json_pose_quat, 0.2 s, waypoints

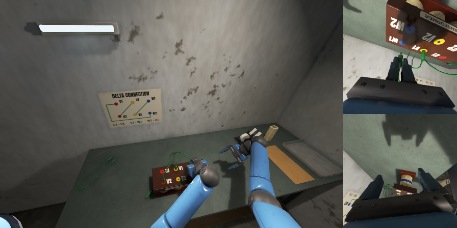R 640 -287 150, 3 58 -81, -83 -44 -34, 94. L 542 -58 217, 69 23 -69, -41 90 -11, 12. Base. Camera 118 9 839, 82 9 -56, 11 -99 0
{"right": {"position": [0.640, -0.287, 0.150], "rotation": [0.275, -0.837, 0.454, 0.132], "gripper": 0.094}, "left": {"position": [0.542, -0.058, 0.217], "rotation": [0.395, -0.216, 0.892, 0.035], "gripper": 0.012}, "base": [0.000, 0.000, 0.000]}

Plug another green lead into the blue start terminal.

{"right": {"position": [0.640, -0.286, 0.150], "rotation": [0.274, -0.838, 0.453, 0.131]}, "left": {"position": [0.541, -0.064, 0.179], "rotation": [0.414, -0.173, 0.890, 0.077], "gripper": 0.000}, "base": [0.001, 0.000, 0.000]}
